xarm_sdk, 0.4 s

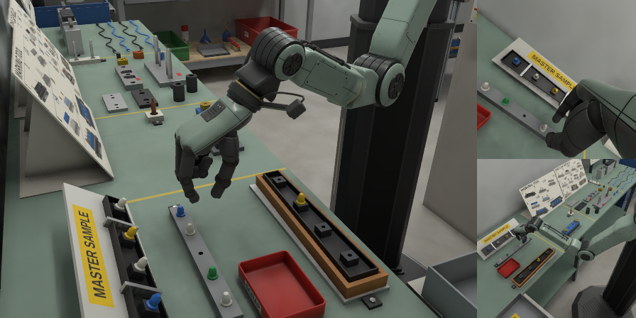R 503 -523 978, 2 -7 -100, 36 -93 7, 9, tips 19 36 148, 21 77 150, 8 53 89, -13 48 79. Base. Camera 1181 -484 1416, -88 2 -48, 3 100 0
arm.set_servo_cartesian([503.0, -523.1, 978.4, 176.1, 0.4, 21.1])
arm.set_gripper_position(69)
arm.move_thumb(19.1, 36.3, 148.1)
arm.move_index(20.8, 76.9, 149.9)
arm.move_middle(8.4, 52.6, 88.7)
arm.move_ring(-13.4, 48.3, 79.3)
base.move(0.0, 0.0, 0.0)

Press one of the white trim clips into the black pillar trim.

arm.set_servo_cartesian([510.2, -553.3, 927.5, 175.4, 0.2, 21.1])
arm.move_thumb(19.2, 36.6, 148.2)
arm.move_index(20.7, 76.8, 149.9)
arm.move_middle(8.3, 52.7, 88.9)
arm.move_ring(-13.4, 48.3, 79.7)
base.move(0.2, 0.0, 0.0)
